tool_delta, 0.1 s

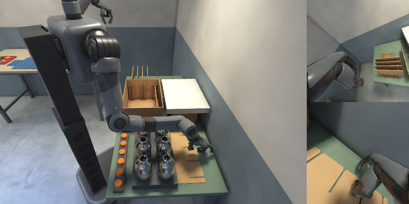R 260 797 577, -12 99 -1, 99 12 4, 63, tips 17 24 107, 26 69 109, 6 137 112, -13 40 67. L -344 264 1333, 0 100 0, -77 0 -63, 22, tips 17 -28 123, 25 -66 124, 6 -66 125, -13 -40 67. Base. Camera 832, 1 61 79, 100 -1 0

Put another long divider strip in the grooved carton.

R500500500500500500502t499499501i500500500m500505498r500500500 L500500500500500500501t500501500i500500500m500500500r500500500 B500500500
